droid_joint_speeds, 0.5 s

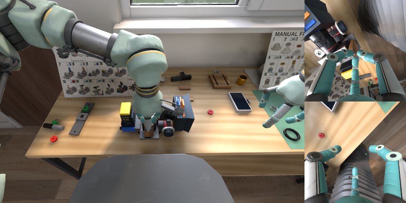R joints 110 79 -99 123 -122 120 -6, 355 -398 191, -1 0 -100, -98 -17 1, 78, tips 0 -47 147, 41 23 147, -41 24 146. L joints 109 14 -101 121 -104 89 -103, 355 4 168, 0 -1 -100, -100 1 0, 12, tips 0 14 147, 12 -7 147, -12 -7 147. Torso joints 295. Base. Head -1 49. Camera 103 -4 566, 65 -1 -76, -2 -100 0

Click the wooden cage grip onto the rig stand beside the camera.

[0.00, 0.00, 0.00, 0.00, 0.00, 0.00, 0.00, 0.45, 0.000, 0.000, 0.000, 0.000, 0.000, 0.000, 0.000, 0.000, 0.000, -0.05, -0.01, -0.05, 0.01, -0.06, -0.04, 0.04, 0.92, 0.000, 0.000, 0.000, 0.000, 0.000, 0.000, 0.000, 0.000, 0.000, 0.000, 0.000, 0.000, 0.000, 0.00, 0.00]
